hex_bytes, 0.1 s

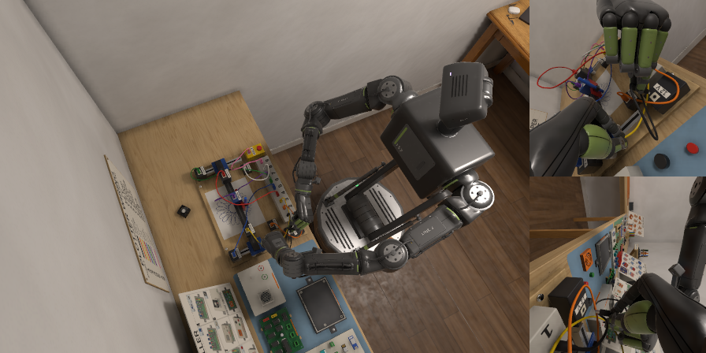R 140 1321 342, -58 63 -51, 55 -15 -82, 0, tips 14 41 126, 16 53 126, 6 44 68, -10 42 60, -22 41 54. L 75 1344 275, -14 99 -5, 34 0 -94, 0, tips 15 -40 125, 17 -51 125, 6 -44 64, -10 -42 57, -21 -41 52. Base. Camera 1424, 3 92 38, 100 -3 0

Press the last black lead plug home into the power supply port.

81A7FD810800800800FFF800800800800800800800800800800800800800800800800800800800800800FFF800800800800800800800800800800800800800800800800800800
